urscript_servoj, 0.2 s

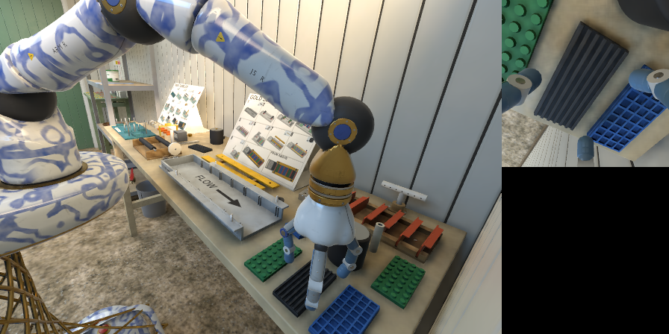R joints 56 59 -2 63 2 58 30, 384 -510 38, 0 -1 -100, 2 -100 1, 88, tips 0 -52 147, 45 26 147, -45 26 147. Torso joints 579. Base. Camera 107 -655 348, 60 70 -38, 77 -64 4
servoj([0.9823, 1.0352, -0.0394, 1.0920, 0.0309, 1.0071, 0.5288])
rq_move(97)
set_thumb([0.000, -0.052, 0.147])
set_index([0.045, 0.026, 0.147])
set_middle([-0.045, 0.026, 0.147])
set_torso([0.579])
set_base([0.000, 0.000, 0.0000])

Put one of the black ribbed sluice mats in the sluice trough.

servoj([0.9831, 1.0415, -0.0398, 1.1007, 0.0319, 0.9901, 0.5272])
